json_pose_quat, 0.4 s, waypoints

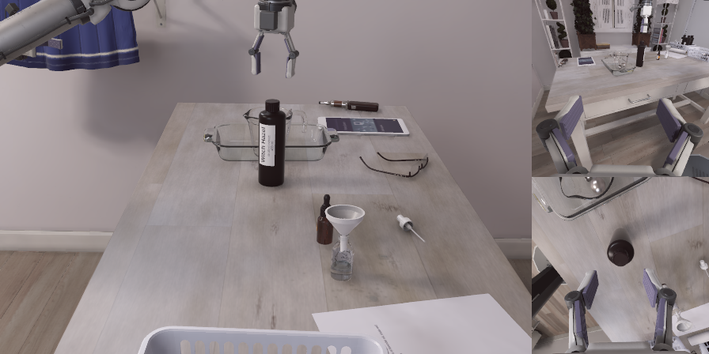R 714 -357 1137, 0 1 -100, 53 -85 -1, 62. L 507 361 1088, 48 -88 -7, -88 -48 -2, 96. Camera -125 -1372 1452, 58 71 -39, 78 -63 1
{"right": {"position": [0.714, -0.357, 1.137], "rotation": [0.003, -0.961, -0.276, 0.002], "gripper": 0.062}, "left": {"position": [0.507, 0.361, 1.088], "rotation": [0.343, 0.625, -0.379, 0.589], "gripper": 0.096}}

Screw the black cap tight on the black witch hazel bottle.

{"done": true}
